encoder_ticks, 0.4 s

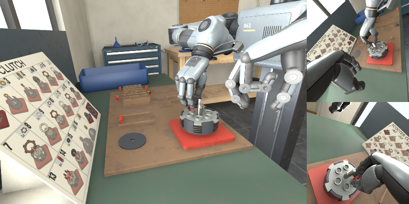R joints 80 26 -76 100 47 -75 76, 561 142 103, 0 0 -100, 95 32 0, 4, tips 17 35 123, 24 57 124, 6 55 124, -13 42 57. L joints 42 86 -26 97 114 -74 -37, 570 354 186, 0 0 -100, -53 85 0, 30, tips 17 -26 124, 26 -73 125, 6 -72 125, -13 -40 67. Torso joints 578. Base. Camera 849 541 310, -35 -86 -38, -92 40 -6
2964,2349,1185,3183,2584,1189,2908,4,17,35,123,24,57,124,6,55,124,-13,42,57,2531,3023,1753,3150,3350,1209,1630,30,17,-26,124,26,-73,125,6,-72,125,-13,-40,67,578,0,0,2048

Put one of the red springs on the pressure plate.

2963,2349,1185,3183,2584,1190,2908,0,18,46,120,24,53,123,6,50,122,-13,43,56,2532,3023,1753,3150,3349,1209,1630,19,17,-32,123,25,-63,124,6,-65,124,-13,-40,66,578,0,0,2048
